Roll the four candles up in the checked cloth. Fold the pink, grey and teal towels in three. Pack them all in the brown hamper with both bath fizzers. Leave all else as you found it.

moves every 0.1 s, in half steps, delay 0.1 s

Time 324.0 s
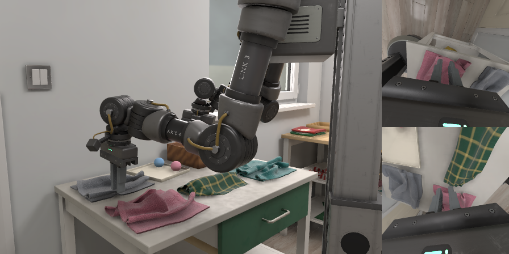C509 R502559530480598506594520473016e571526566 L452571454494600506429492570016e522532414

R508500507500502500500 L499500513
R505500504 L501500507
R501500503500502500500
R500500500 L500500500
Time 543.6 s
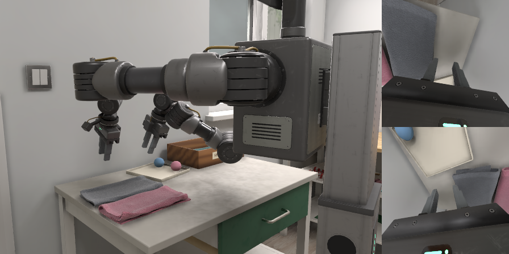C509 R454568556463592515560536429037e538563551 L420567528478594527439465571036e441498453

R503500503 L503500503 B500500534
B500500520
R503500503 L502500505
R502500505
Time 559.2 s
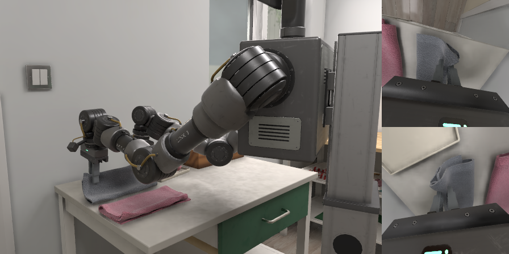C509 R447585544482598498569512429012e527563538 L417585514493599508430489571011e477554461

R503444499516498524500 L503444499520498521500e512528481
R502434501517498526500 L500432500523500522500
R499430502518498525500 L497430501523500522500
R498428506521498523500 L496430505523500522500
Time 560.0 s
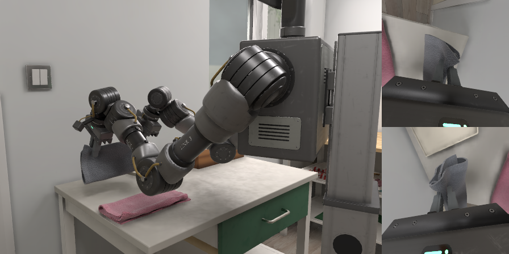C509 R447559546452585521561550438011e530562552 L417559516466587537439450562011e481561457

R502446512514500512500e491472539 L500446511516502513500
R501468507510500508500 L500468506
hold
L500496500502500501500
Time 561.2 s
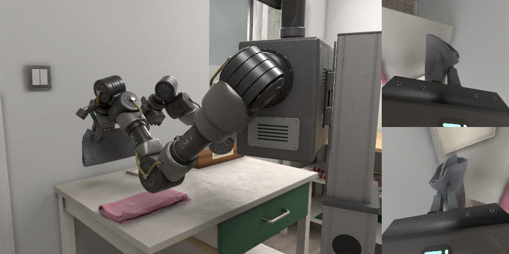C509 R450548551445577531554562443011e531556562 L418548522461578548446438557010e482560462

L502498505 B500500442
R503498503 B500500434
L502498501 B500500428
B500500424
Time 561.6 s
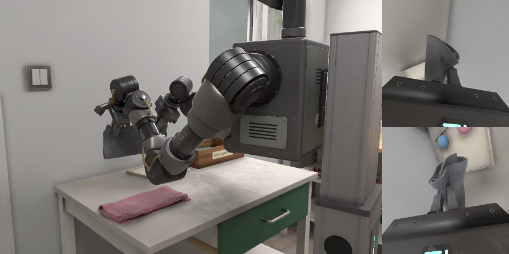C509 R466548572450577540544562435011e548556568 L430548548469578554456438565010e483560478

L502500501 B500500422
B500500423
B500500426
R501500498500502500500 B500500433
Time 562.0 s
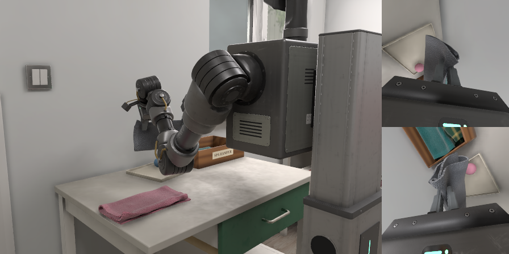C509 R494548594460577550528562427011e573556573 L454548579482578559472438573010e490560499

B500500442
B500500453
R498498499 L497500497 B500500464
R496498499 L495500496 B500500477
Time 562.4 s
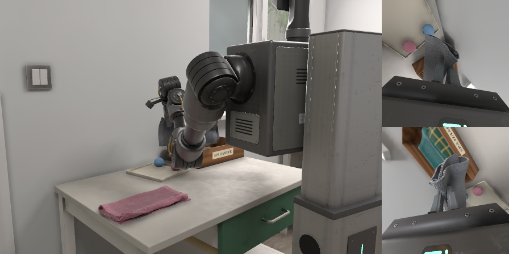C509 R519548607470577556515562423011e593556572 L477548599492578562485438577010e498560515

B500500490
R497500497 L495498496
hold
L498500499
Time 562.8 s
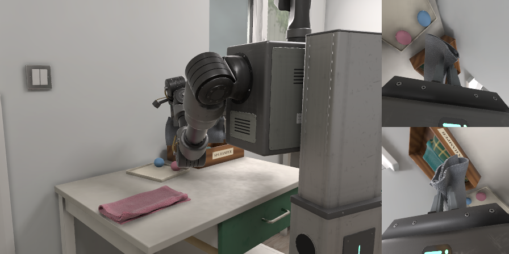C509 R525548609473577557511562422011e597556572 L482548603495578562489438578010e500560518

hold
hold
hold
hold
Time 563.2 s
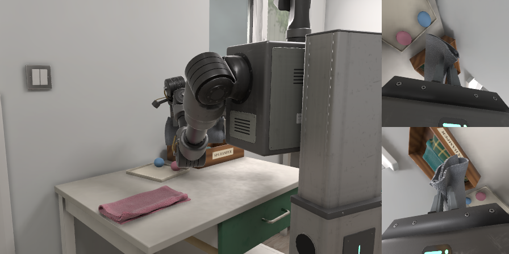C509 R525548609473577557511562422011e597556572 L482548603495578562489438578010e500560518

hold
hold
hold
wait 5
R504498512501496498500 L509498506500494500500
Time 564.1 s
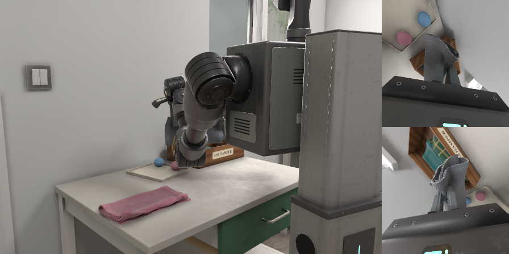C509 R525548609473577557511562422011e597556572 L482548603495578562489438578010e500560518

R510498528501490498500 L517498511500488500500
R516500545501484496500 L529498518500480500500
R521500556502480494500 L539498522501476498500
R520498562503478493500 L542498524499474497500
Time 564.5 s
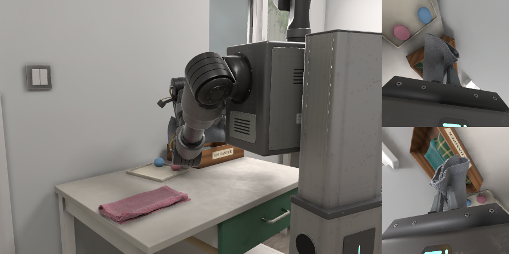C509 R527548616470578555519562424011e597558570 L486547606489578561481438576010e497560518

R522498563503476493500 L542500525500472496500
R522500563505476493500 L542500525501472496500
R522500563505476493500 L542500524501472498500
R522500563503476493500 L542500524499474497500
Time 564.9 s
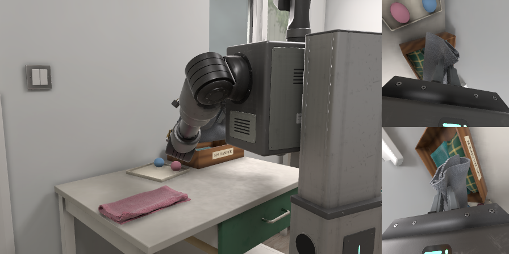C509 R531548629464578551535562430011e592560566 L495548611478579558465438571010e493554521

R522502563503476493500 L542504524500472496500
R522504563505478493500 L542506524501472496500
R523506561505478493500 L540506523501474498500
R518504551502480494500 L536504519501478498500
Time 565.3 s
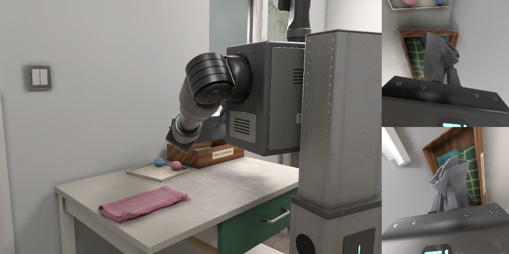C509 R536549642460579546549561437011e586556565 L503549616469579553451439562010e494547527

R514504536502486494500 L525502512501484498500
R506500517 L513502505501492498500
R502500505503498499500
L499500497500498500500
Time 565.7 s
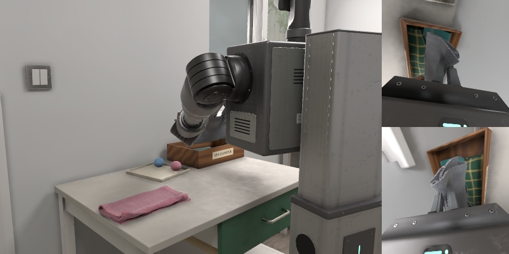C509 R538549649458580543555560442011e584552567 L508549619464579549445440557010e498542531

R499500497500498500500
hold
hold
R500498500
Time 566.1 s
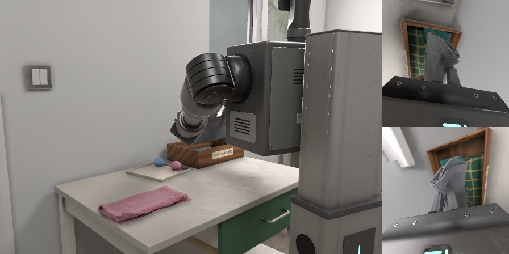C509 R538549648458580543556560443011e584552567 L508549618464579549444440557010e498541531

hold
hold
hold
R500502500 L500500500
R499510502499500497500 L497510501497500497500
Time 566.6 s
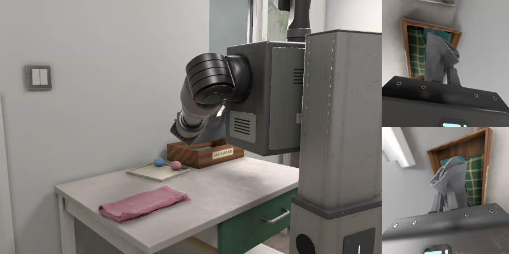C509 R538549648458580543556560443011e584552567 L508549618464579549445439557010e498541531

R497522503498500495500 L495522502496500494500
R493532506494500493500 L491534505494500493500
R488540508494500493500 L488540508494500493500
R487540512494500493500 L487540510494500493500
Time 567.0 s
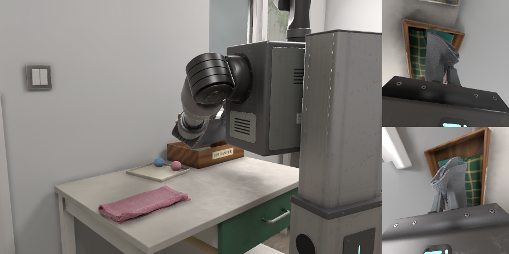C509 R538553649460582541557557441011e584552567 L507553619467582547443443559010e500543530

R487538512 L485538511496498494500
R486532514497498497500 L484532513
R485530516 L482530517498500499500
R481526520 L481528520500500500500
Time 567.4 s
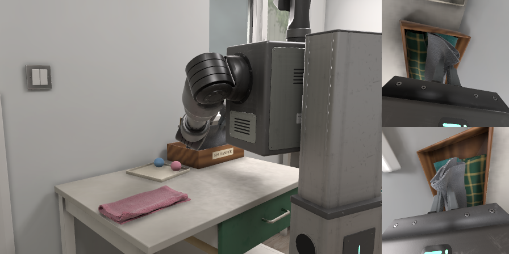C509 R535561652463584538559554440011e584551568 L504561622470584544440447560010e502545529

R478528521502500501500 L478526521
R478526523 L478526523504500501500
R478528523503502503500 L478528523503500503500
R478528523505500504500 L478530521505500504500
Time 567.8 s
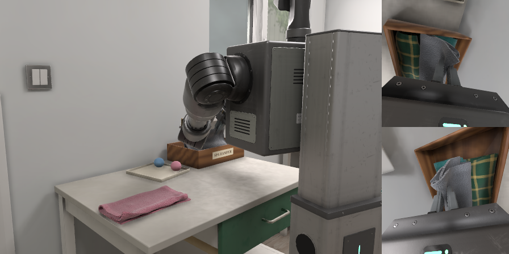C509 R530567656462584538559554440011e582548569 L499567626469584545441447560010e504545530

R478530521507500505500 L478530521507500505500
R481528520507500505500 L479530520507500505500
R482530519507500505500 L482530519505500504500
R485528516505500504500e492492499 L485528516505500504500
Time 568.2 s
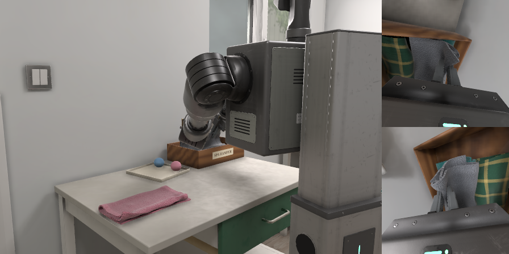C509 R526574661460582541557558442011e581546570 L495574631467581547443443559010e504545530

R488528514505500504500 L486526514505498504500
R488528513505500504500 L487526512505498504500
R489528511505500504500 L489526511505500504500
R493520508 L493522508
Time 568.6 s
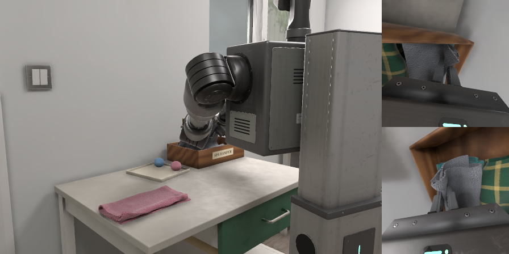C509 R523580664457579544556561444011e580545570 L492580634464579550444439557010e505544530

R496514505 L494516504501500503500
R497506503502500501500 L497506501
hold
hold
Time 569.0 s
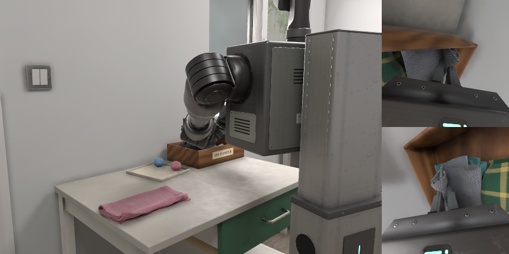C509 R521583665456578545555562444011e580544571 L491583635463578550445438556010e506544531

hold
hold
R500500500500500500525 L498500499500500500526
hold
hold
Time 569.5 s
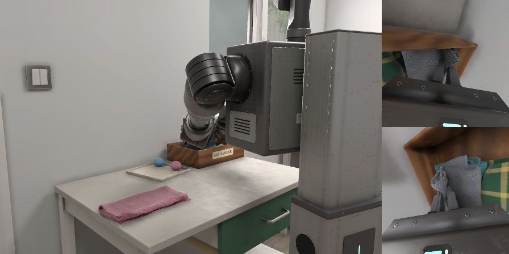C509 R521583665456578544555562444011e580544571 L491583635463578550445438556018e506544530

hold
hold
hold
hold
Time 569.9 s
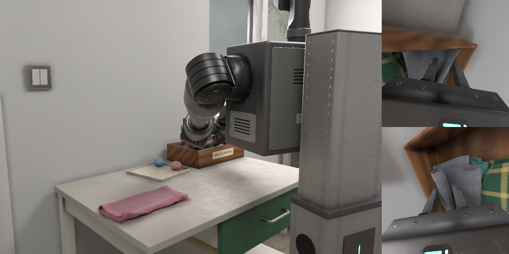C509 R521583665456578545555562444036e580544571 L490583635463578550445438556036e506544530

hold
hold
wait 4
R497500503502500501500 L497500503502500501500
R491500507503500503500 L493500508503500503500
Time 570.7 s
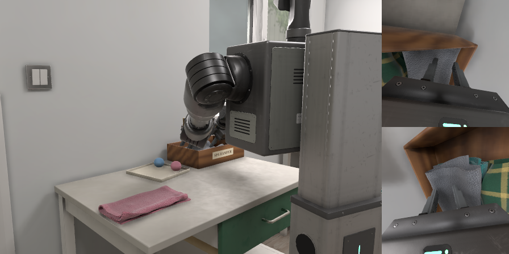C509 R521583665456578545555562444036e580544571 L490583635463578550445438556036e506544530

R486500514503502503500 L486500514505500504500
R482500517504502506500 L484500519505500504500
R481500520506500507500 L481500520508500507500
R482500519508500507500 L481500520510500508500
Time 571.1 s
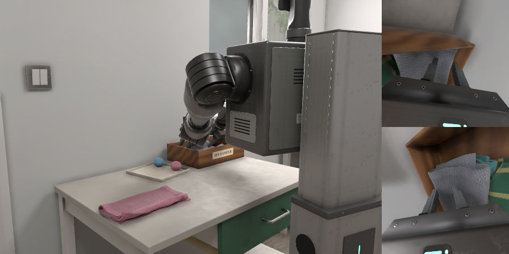C509 R519583668455576547553565445036e580540573 L488584638461576553447435554036e506542532

R485498516508500507500 L484500517508500507500
R489500511506500507500 L488498513506500507500
R495500507
hold
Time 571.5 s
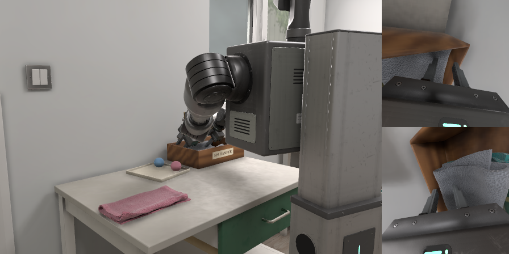C509 R515584671451571550549570449036e580536576 L485584641457571556450429551036e506539533

hold
L498500499
R498500499
hold
hold
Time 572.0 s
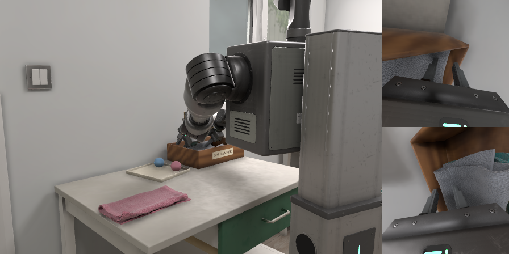C509 R515584671451571551549571449036e580536576 L484584641457570557451429550036e506539533

R500494500 L500494500e506494500
R500482500e499486497 L500482500e506482500
R501464498e498474495 L503464499e503470499
R501452498e498466495 L501452498e498460499
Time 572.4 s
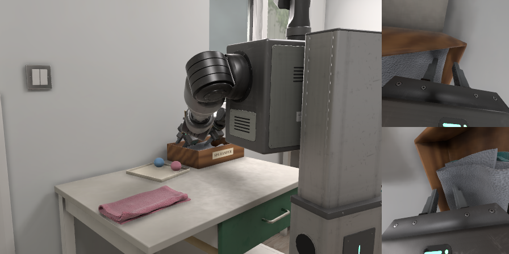C509 R515581671451571551549571449036e580534576 L484581642457570557451429550036e507538533

R501450498e499462497 L499450497e498460499
R500458500e501462498 L500458500e500460500
R500472500e502460501 L500472500e503462499
Re502474501 Le504474500
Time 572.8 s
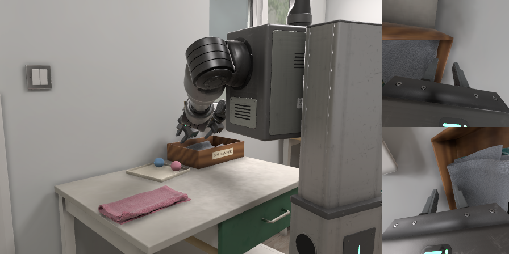C509 R515572671451571551549571449036e580527575 L484572641457570557451429550036e507530533

hold
hold
hold
hold
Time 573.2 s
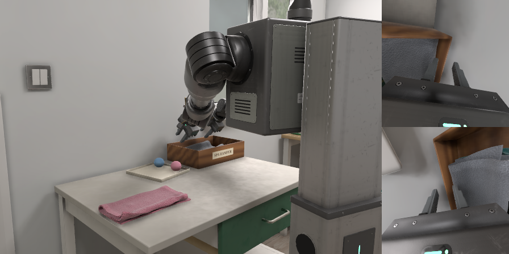C509 R515571671451571551549571449036e580524576 L484571641457570557451429550036e507526533

R506490490499500497522 L506490490499500497522
R516480476496500494500 L515480480496500494500
R526472457491500490500 L523470469491500490500
R530464443490500487500 L526464461487500488500
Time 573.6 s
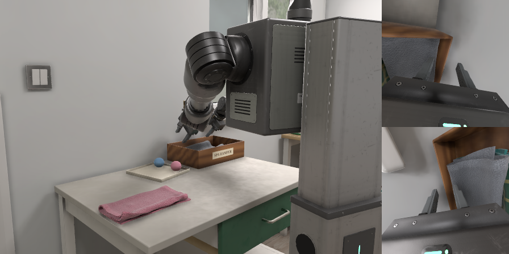C509 R517569668453573549551568448044e579528573 L486569639459572555449431552058e506529532

R531468435487500488500 L525468454487500488500
R530474432489500491500 L523474453489500489500
R526486431491500494500 L519486452490500492500
R524496430493502497500 L515494452491502494500
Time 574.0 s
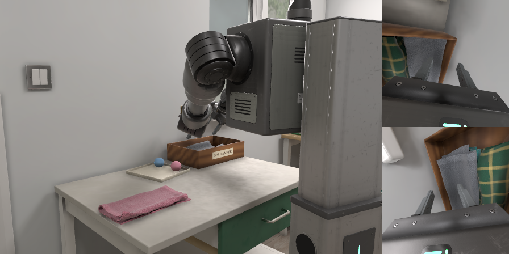C509 R524562655458580544555561443058e580538565 L491563630465580549444440557058e503534529

R521502427492504499500 L511502451491506496500
R519502426492508499500 L508502449491510496500
R518502423491510501500 L505502446491512496500
R517502421490514503500 L503502445491516496500
